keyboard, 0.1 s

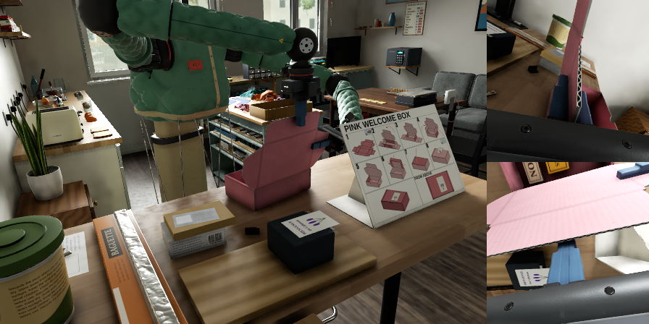R 150 251 955, 0 100 0, 80 0 59, 0. L 208 357 1061, -80 1 -59, -58 -24 78, 2. Base. Camera 526, -2 36 93, 100 5 0

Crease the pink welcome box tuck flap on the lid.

R> a1 r1 w2 L> d1 x2
